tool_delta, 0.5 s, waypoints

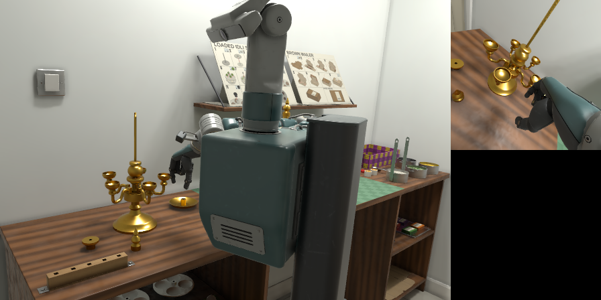R -130 355 1144, -7 100 -2, -71 -3 70, 31, tips 15 15 125, 15 79 125, 6 44 75, -10 40 66, -22 39 59. Base. Camera 534, 1 21 98, 100 -5 0

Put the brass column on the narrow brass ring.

R411432543505538489495t500504500i500494500m500499499r500500500l500500500 B500500500
